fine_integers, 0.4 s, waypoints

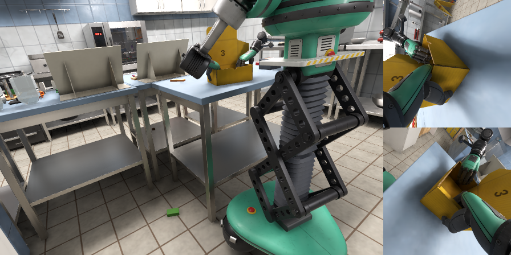R 500 -118 895, 14 4 -99, 0 100 4, 4, tips 16 37 122, 21 57 125, 4 57 123, -12 56 120, -28 79 110. L 521 98 886, 48 -11 -87, 22 98 -1, 4, tips 13 -34 124, 19 -53 125, 4 -53 125, -12 -54 121, -27 -61 109. Base. Camera -558 660 1117, 86 -32 -40, -38 -92 -9
49966,-11803,89452,91,30046,636,450,1614,3744,12154,2109,5702,12451,412,5685,12326,-1171,5648,12032,-2780,7921,10950,52057,9842,88637,2851,26178,-855,415,1300,-3374,12373,1856,-5322,12527,397,-5256,12452,-1200,-5353,12106,-2718,-6083,10869,0,0,0

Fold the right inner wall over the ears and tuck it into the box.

49862,-11637,89051,23,27039,21,41,1469,3823,12156,2012,5195,12249,413,5813,12387,-1267,5743,12127,-2780,8021,10950,52274,9843,88591,2933,25951,-964,0,1151,-4260,12098,2069,-4671,12303,443,-5107,12356,-1249,-5304,12097,-2718,-6183,10869,13,-6,-2
